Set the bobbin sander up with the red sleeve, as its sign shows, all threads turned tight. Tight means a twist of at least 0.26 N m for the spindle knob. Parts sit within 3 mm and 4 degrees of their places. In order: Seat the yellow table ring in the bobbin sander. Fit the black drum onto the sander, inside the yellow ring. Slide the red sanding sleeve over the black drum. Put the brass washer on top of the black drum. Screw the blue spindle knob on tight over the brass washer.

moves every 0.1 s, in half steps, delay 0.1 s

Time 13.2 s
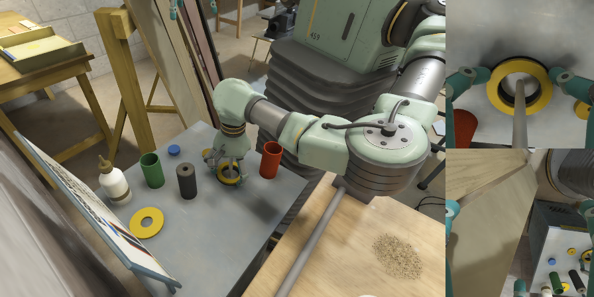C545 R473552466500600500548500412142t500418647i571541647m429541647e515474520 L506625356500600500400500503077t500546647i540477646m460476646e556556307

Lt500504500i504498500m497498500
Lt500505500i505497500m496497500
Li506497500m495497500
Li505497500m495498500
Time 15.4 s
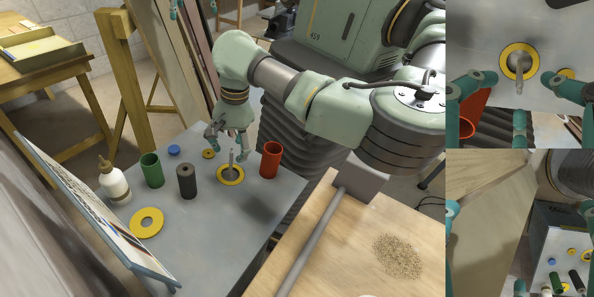C545 R473552466500600500548500412142t500418647i571541647m429541647e515474520 L506598356500600500400500503053t500535646i530483646m470483646e555540305

L447446466
L418478450
L396502437
L389518433
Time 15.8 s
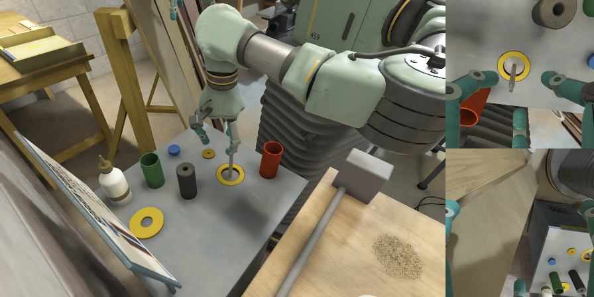C545 R473552466500600500548500412142t500418647i571541647m429541647e515474520 L496592350501600500400501503057t500537647i532482647m469482647e552534308

L394526436500500502500
L416524448
L441518462
L467510477
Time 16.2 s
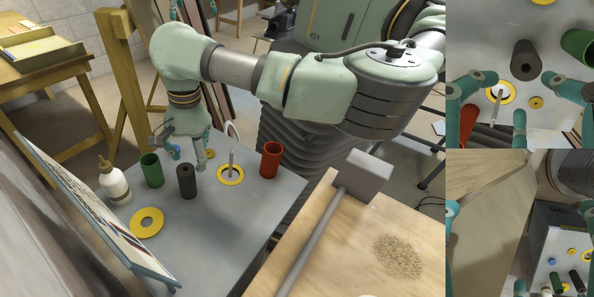C545 R473552466500600500548500412142t500418647i571541647m429541647e515474520 L481596341501600500400501503057t500537647i532482647m469482647e545535313

hold
hold
hold
hold
hold
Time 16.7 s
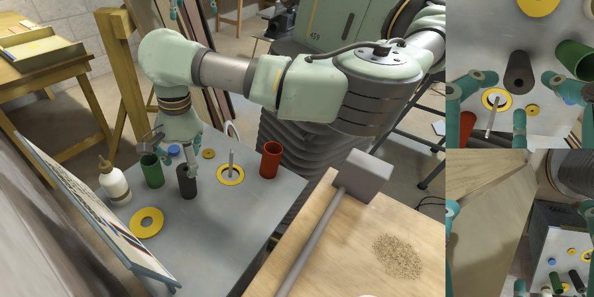C545 R473552466500600500548500412142t500418647i571541647m429541647e515474520 L478597340500600500400500503057t500537647i532482647m469482647e544535315

L502500499
L502504499
L504508499
L504512499
L504514499
L502514499
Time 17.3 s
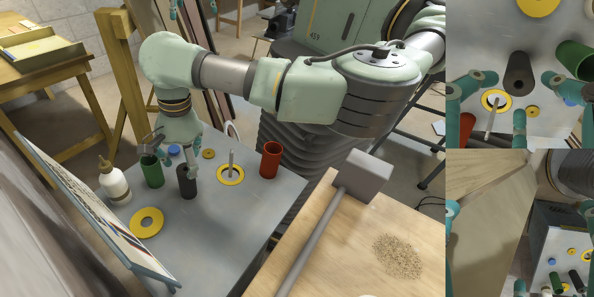C545 R473552466500600500548500412142t500418647i571541647m429541647e515474520 L478599340500600500400500503057t500537647i532482647m469482647e545537314

L502514499
L502512499500500502500
L502512499
L504512499
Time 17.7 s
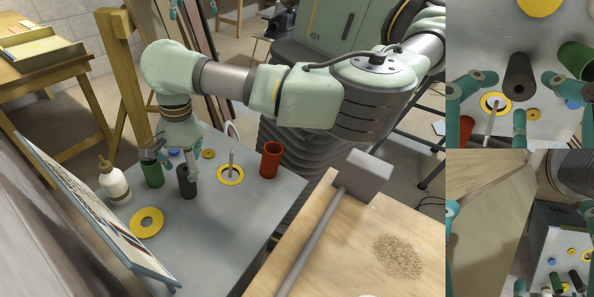C545 R473552466500600500548500412142t500418647i571541647m429541647e515474520 L478601340500600500400500503057t500537647i532482647m469482647e545538314

L504512499
L504514501
L502514500
L502514500
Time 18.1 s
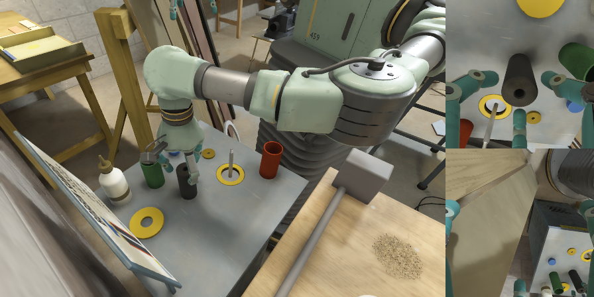C545 R473552466500600500548500412142t500418647i571541647m429541647e515474520 L479604340499600500400499503057t500537647i532482647m469482647e545540314

L502512500
L502510499
hold
hold
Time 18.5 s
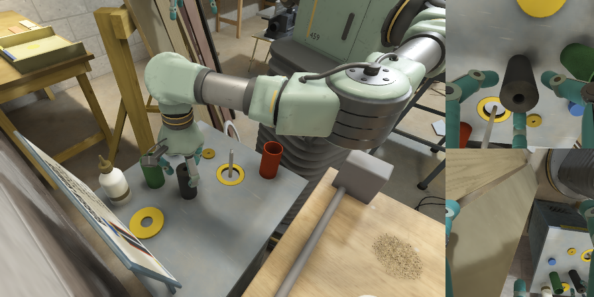C545 R473552466500600500548500412142t500418647i571541647m429541647e515474520 L478606340499600500400499503057t500537647i532482647m469482647e545541314

hold
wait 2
Lt500496500i496502500m504502500
Lt500488500i489506500m510506500
Lt500488500m510506500
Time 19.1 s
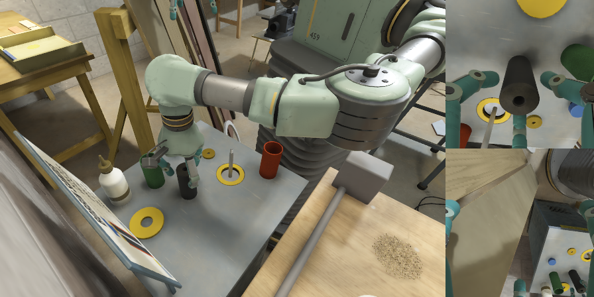C545 R473552466500600500548500412142t500418647i571541647m429541647e515474520 L478606340499600500400499503048t500532647i528484647m472484647e545541314

Lt500497499i496502499m504502499
Lt500494497i491505496m508505496
Lt500488495i485510493m515509493
Lt500489496i486509494m513507494
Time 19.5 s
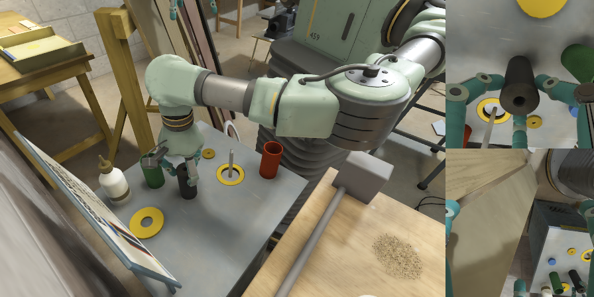C545 R473552466500600500548500412142t500418647i571541647m429541647e515474520 L478606340499600500400499503039t500528646i524486646m477487646e545541314

Lt500488496i485509493m514508494
Lt500487495i483511492m516509493
Lt500486494m517509492
hold
hold
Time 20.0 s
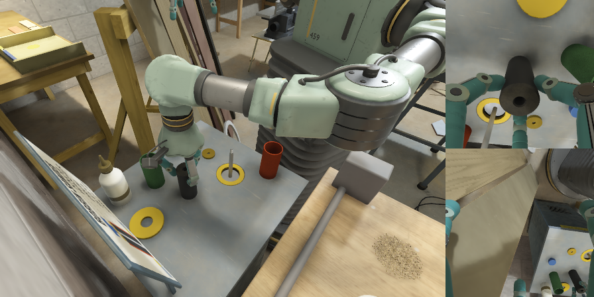C545 R473552466500600500548500412142t500418647i571541647m429541647e515474520 L478606340499600500400499503038t500527646i523486646m477487646e545541314

hold
hold
L504494499
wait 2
Lt500487495i483512491
hold
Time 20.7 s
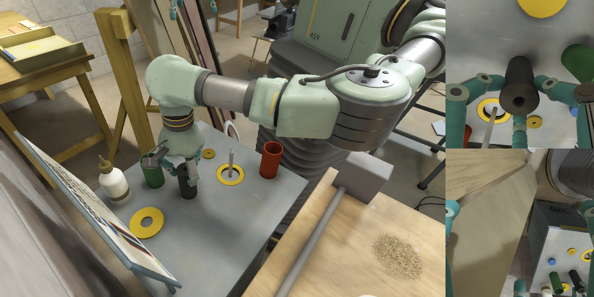C545 R473552466500600500548500412142t500418647i571541647m429541647e515474520 L479606340499600500400499503038t500527646i524486646m477487646e545541314

hold
L502484500
L504470501
L509444504
L516420508
L536402520e514452485
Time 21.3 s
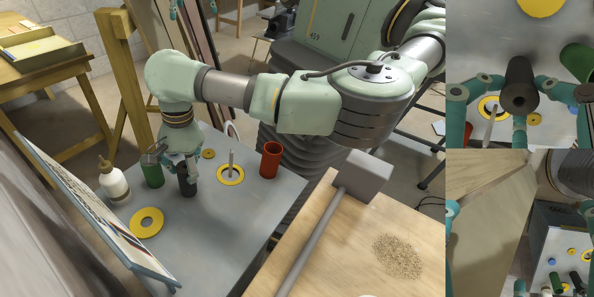C545 R473552466500600500548500412142t500418647i571541647m429541647e515474520 L479602340499600500400499503038t500527646i524486646m477487646e545537314

L556394531e524446479
L577398544
L589406549
L595414555
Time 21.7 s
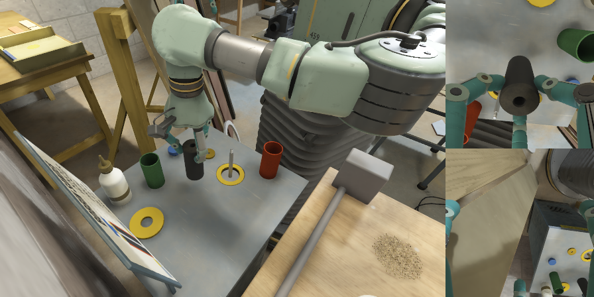C545 R473552466500600500548500412142t500418647i571541647m429541647e516474520 L487587345499600500400499503038t500527646i524486646m477487646e550529310

L597424556
L591446550
L578468542
L555492528
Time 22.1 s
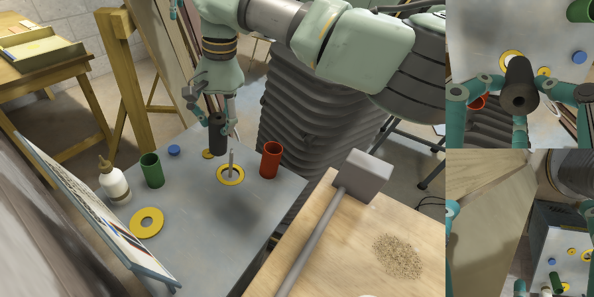C545 R473552466500600500548500412142t500418647i571541647m429541647e516474520 L501576353499600499400499503038t500527646i524486646m477487646e555524306

L535510517
L516514508i483513491
hold
hold
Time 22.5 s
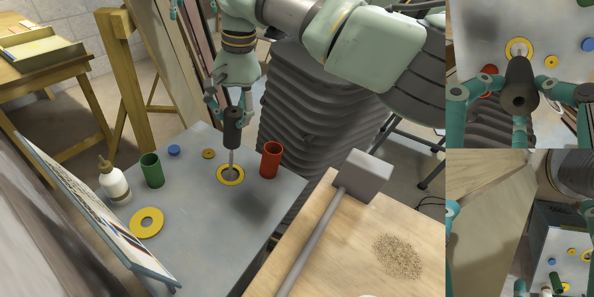C545 R473552466500600500548500412142t500418647i571541647m429541647e516474520 L506577356499600500400499503038t500527646i524487646m477487646e555525306

hold
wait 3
L502498499
hold
hold
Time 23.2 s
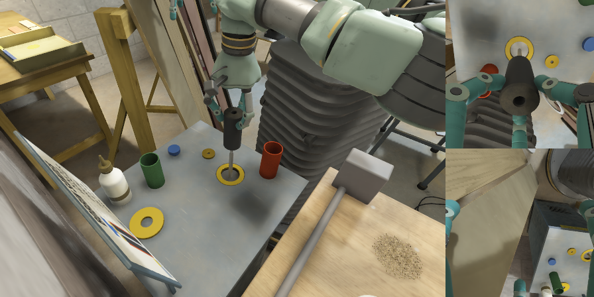C545 R473552466500600500548500412142t500418647i571541647m429541647e516474520 L506578356499600500400499503038t500527646i524487646m478487646e555526306

L502504500
L502512500
L502520500
L502526500
L502536499500500500500m515510493
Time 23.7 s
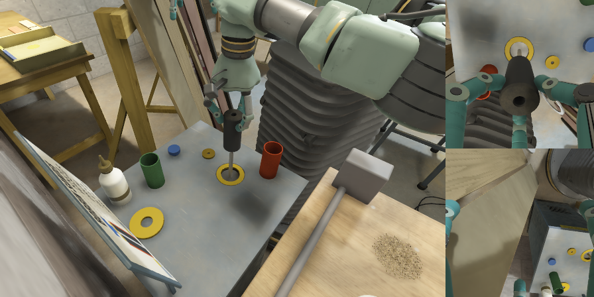C545 R473552466500600500548500412142t500418647i571541647m429541647e516474520 L506580356499600500400499503038t500527646i524487646m478487646e555528306

L502548499
L502562499
L502574499
L502580499
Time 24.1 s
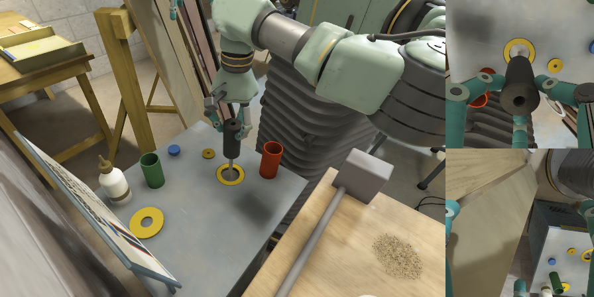C545 R473552466500600500548500412142t500418647i571541647m429541647e516474520 L506588356500600500400500503038t500527646i524487646m477487646e555533305

L502582499
L502582499
L502576500
L502562500500500500500
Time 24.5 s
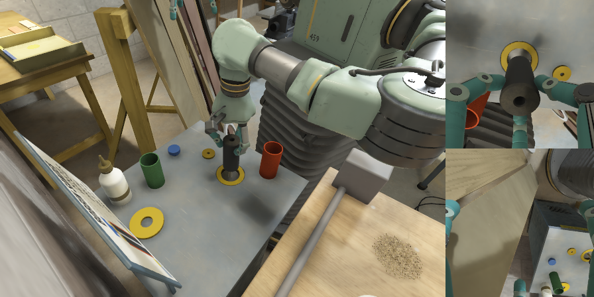C545 R473552466500600500548500412142t500418647i571541647m429541647e516474520 L506601356500600500400500503038t500527646i524487646m477487646e555542305

L502544499
L502526499
L502516499
hold
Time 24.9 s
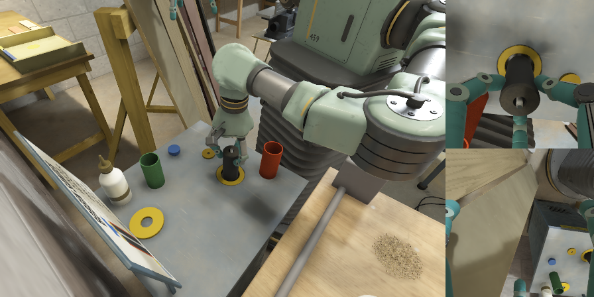C545 R473552466500600500548500412142t500418647i571541647m429541647e516474520 L506609356500600500400500503038t500527646i524487646m477487646e555546305

hold
hold
L502496499
hold
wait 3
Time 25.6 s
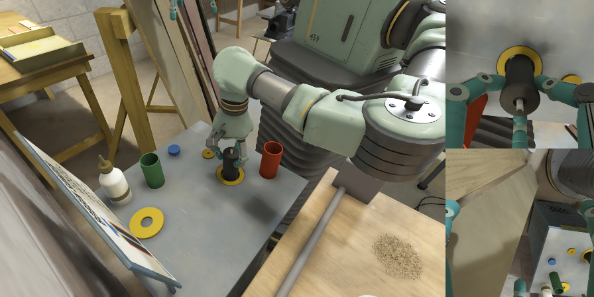C545 R473552466500600500548500412142t500418647i571541647m429541647e516474520 L506609356500600500400500503038t500527646i523487646m477488646e555546305

hold
hold
Li484513491m516508493
hold
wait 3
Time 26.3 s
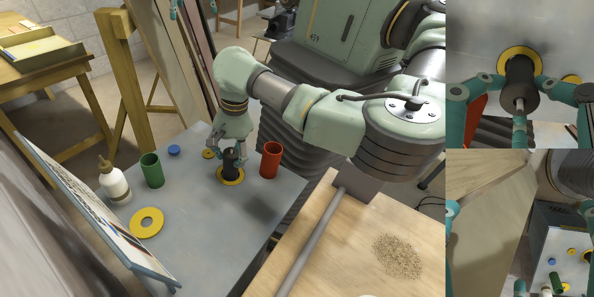C545 R473552466500600500548500412142t500418647i571541647m429541647e516474520 L506609356500600500400500503038t500528646i524487646m477487646e555546305

Lt500489496i487511494m513507495
Lt500496498i495504498m505503498
Lt500501500i501500500m499500500
Lt500502500i502499500m498499500
Lt500503500i502499500m498499500
Lt500503500i503499500m498498500
Lt500502500i502499500
hold
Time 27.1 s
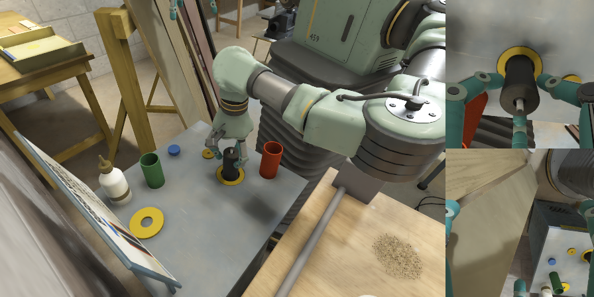C545 R473552466500600500548500412142t500418647i571541647m429541647e516474520 L506609356500600500400500503047t500532646i528485646m473484646e555546305

Lt500501500i501499500m498499500
Li501498500m498499500
Lm498499500
Lt500501500i501499500
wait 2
L502488500t500504500i504498500m496498500
L502476500t500506500i505497500m494497500
L502450500
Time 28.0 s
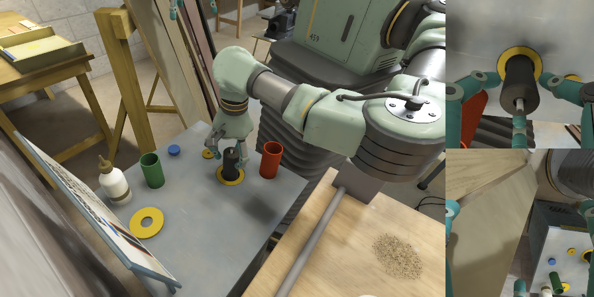C545 R473552466500600500548500412142t500418647i571541647m429541647e516474520 L506609356500600500400500503055t500536646i531482646m470482646e555545305

L504430501
L518424501
L539434502
L576458503
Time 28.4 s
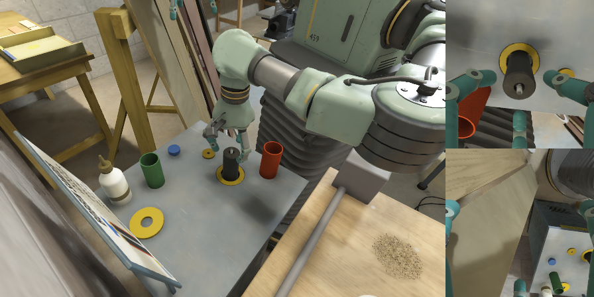C545 R473552466500600500548500412142t500418647i571541647m429541647e516474520 L507599356500600500400500503063t500539646i534480646m466480646e555539304

L604480504
L620498506
L620508506
L598512504500500498500
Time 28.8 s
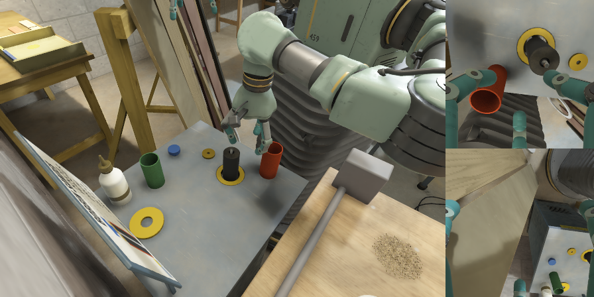C545 R473552466500600500548500412142t500418647i571541647m429541647e516474520 L522596357499600500400499503063t500539646i534480646m466480646e563539299

L571510504
L541506502
L520502501
hold
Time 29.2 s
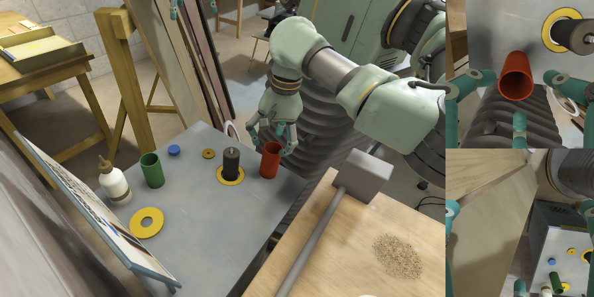C545 R473552466500600500548500412142t500418647i571541647m429541647e516474520 L533598358500600500400500503063t500539646i534480646m466480646e567540297

hold
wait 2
L502502499
L502504499
L502508499
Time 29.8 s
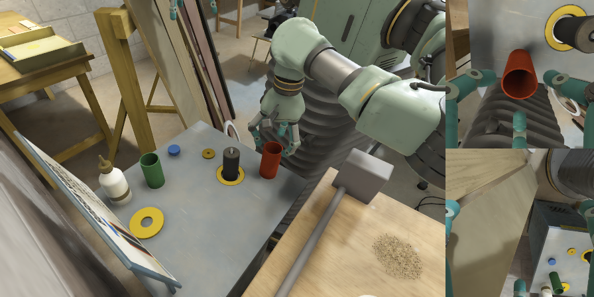C545 R473552466500600500548500412142t500418647i571541647m429541647e516474520 L533598358500600500400500503063t500539646i534480646m466480646e567541296

L502510499
L502512500
L502514500
L502514500
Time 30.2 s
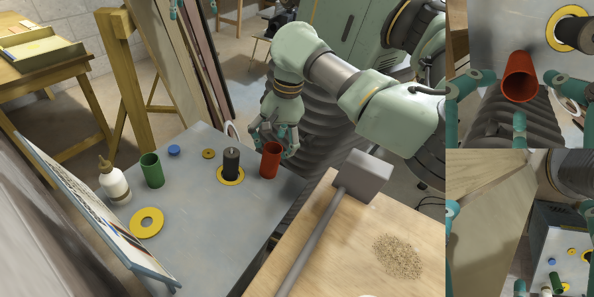C545 R473552466500600500548500412142t500418647i571541647m429541647e516474520 L533600357500600500400500503063t500539646i534480646m466480646e568542296

L502512500
L502512500
L502512500
L502512500
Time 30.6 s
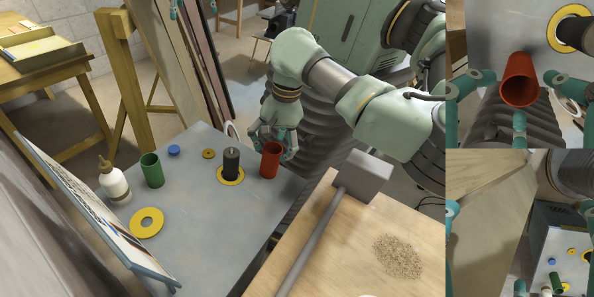C545 R473552466500600500548500412142t500418647i571541647m429541647e516474520 L533602357500600500400500503063t500539646i534480646m466480646e568543297

L502512499
L502512499
L502512499
L502512500
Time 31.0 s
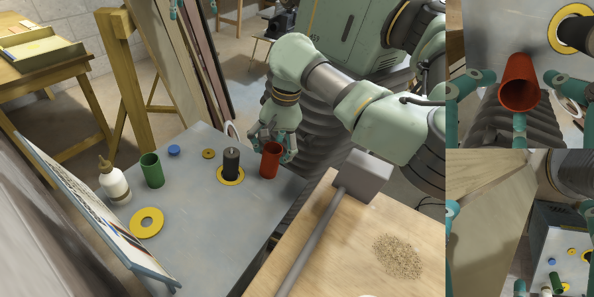C545 R473552466500600500548500412142t500418647i571541647m429541647e516474520 L533605357500600500400500503063t500539646i534480646m466480646e568545297

L502510500
hold
hold
hold
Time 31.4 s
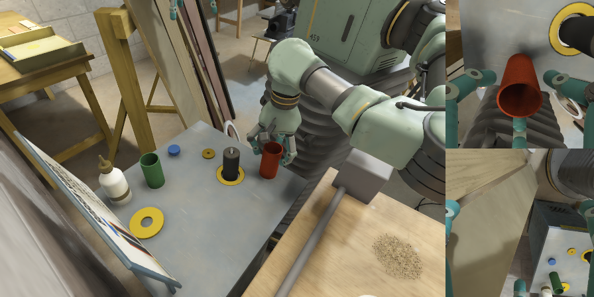C545 R473552466500600500548500412142t500418647i571541647m429541647e516474520 L533606357500600500400500503063t500539646i534480646m466480646e568546297

hold
Lt500492500i493504500m507504500
Lt500489500i490506500m510506500
Lt500489500i490506500m510506500
Lt500499500i497502499m503502499
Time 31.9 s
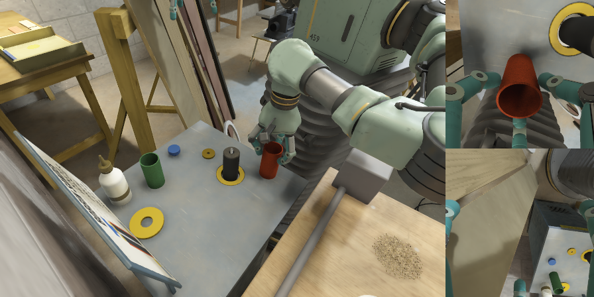C545 R473552466500600500548500412142t500418647i571541647m429541647e516474520 L533606357500600500400500503046t500531646i527484647m473484647e568546297

Lt500496498i493504497m506503497
Lt500491497i488507495m511506496
Lt500490497i487507495m512506496
hold
Lm511506496
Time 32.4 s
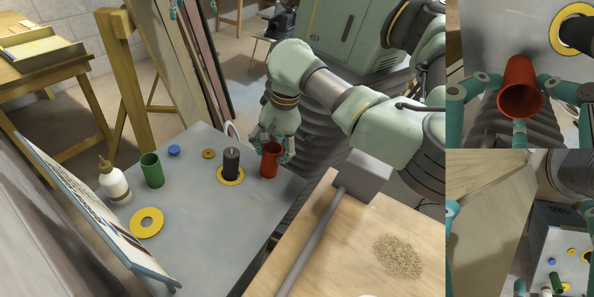C545 R473552466500600500548500412142t500418647i571541647m429541647e516474520 L533606357500600500400500503044t500530646i526485646m474485646e568546297

hold
Li488508495
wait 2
L502486500
L502472500
L502442500
L500418500
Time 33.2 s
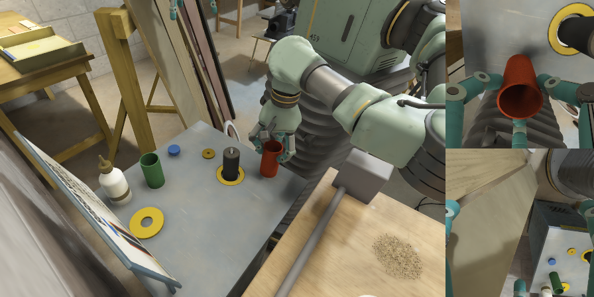C545 R473552466500600500548500412142t500418647i571541647m429541647e516474520 L533603357500600500400500503044t500530646i526485646m474485646e568544297

L490398499
L476390498
L449392497
L424400497
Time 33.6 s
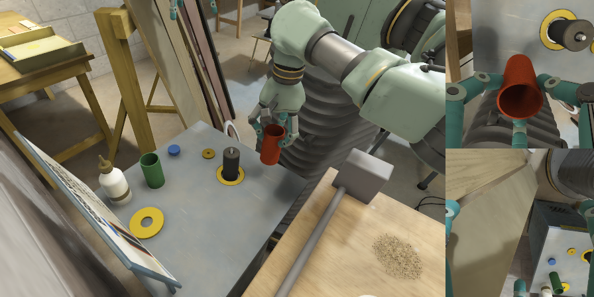C545 R473552466500600500548500412142t500418647i571541647m429541647e516474520 L530588357500600500400500503044t500530646i526485646m474485646e566533297

L404414496
L394428496
L400454495
L414478497
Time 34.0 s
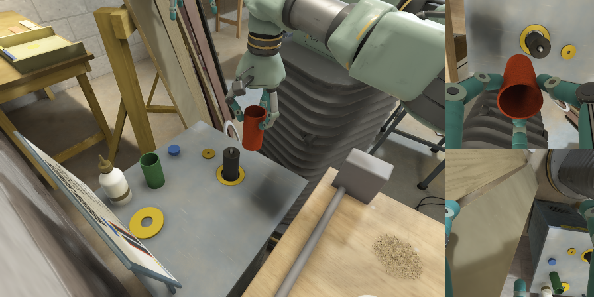C545 R473552466500600500548500412142t500418647i571541647m429541647e516474520 L514576357501600500400501503044t500530646i526485646m474485646e559524303

L443502498
L468516498
L488518497
hold
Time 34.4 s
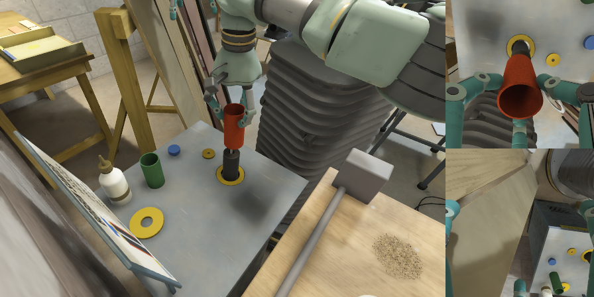C545 R473552466500600500548500412142t500418647i571541647m429541647e516474520 L506577356501600500400501503044t500530646i526485646m474485646e555524306

hold
hold
hold
L502508500t500489496i486509495m513508495
L500518500t500485494i482512492m517511492
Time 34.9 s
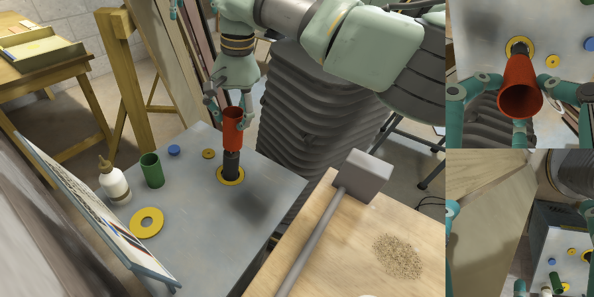C545 R473552466500600500548500412142t500418647i571541647m429541647e516474520 L506578356500600500400500503044t500530646i526485646m474485646e555524306

L500528498t500484494i481512491m518511492
L500530498
L502530499
L502530499
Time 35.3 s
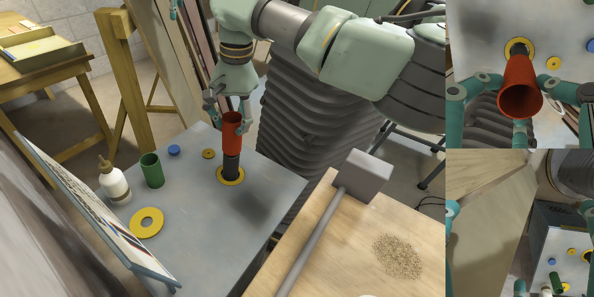C545 R473552466500600500548500412142t500418647i571541647m429541647e516474520 L506583356500600500400500503043t500530646i526485646m474486645e555527306

L502536499
L502548500
L502562500
L502574500
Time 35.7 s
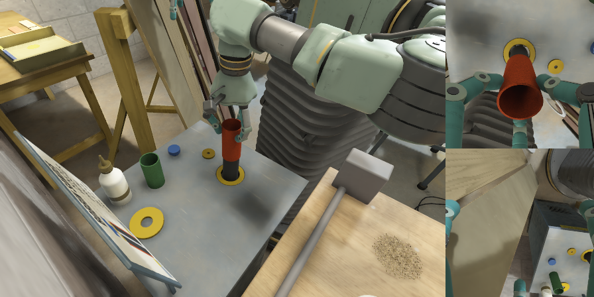C545 R473552466500600500548500412142t500418647i571541647m429541647e516474520 L506589356500600500400500503043t500530646i526486645m474486645e554532305

L504582499e500564498
L502584499
L504582499
L502576499
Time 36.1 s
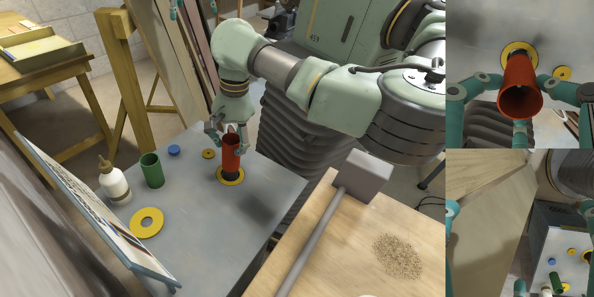C545 R473552466500600500548500412142t500418647i571541647m429541647e516475520 L506601356500600500400500503043t500529646i526485645m474486645e554540305

L502560500
L502544500
L502528500
L502520500
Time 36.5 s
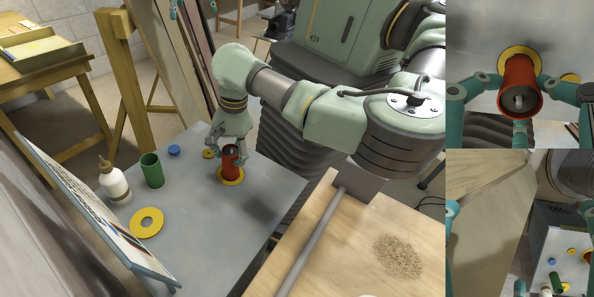C545 R473552466500600500548500412142t500418647i571541647m429541647e516475520 L506609356500600500400500503043t500529646i526485645m474486645e554545306

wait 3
Lt500485495i483512493m517510493
Lt500494499i490508498m510506498
Lt500514505i507497504m493496504
Lt500538505i527484505m472484505
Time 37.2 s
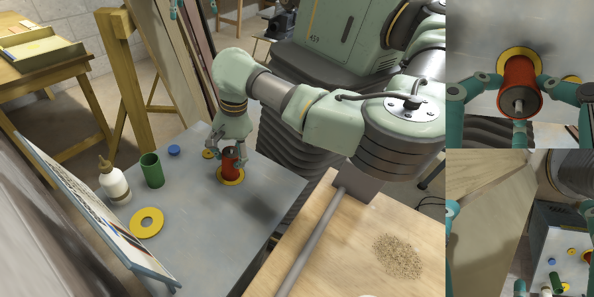C545 R473552466500600500548500412142t500418647i571541647m429541647e516475520 L506610356500600500400500503044t500530646i526485646m474485646e554546306

Lt500546501i538477502m462478502
Lt500536496i535479497m464479497
Li522487495
Lt500507498m490494497
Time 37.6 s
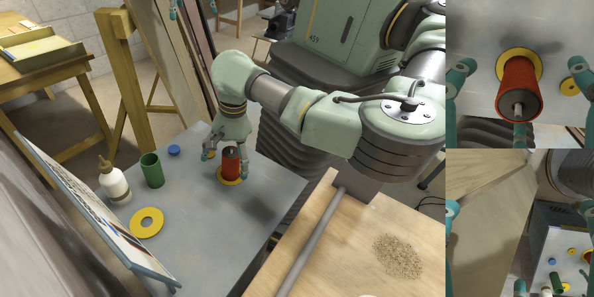C545 R473552466500600500548500412142t500418647i571541647m429541647e516475520 L506611356500600500400500503135t500578648i564463649m435463649e554547306

Lt500503499
hold
Re488492497 Lt500498500i499500500m501500500
L502492499t500487500i492505500m508505500
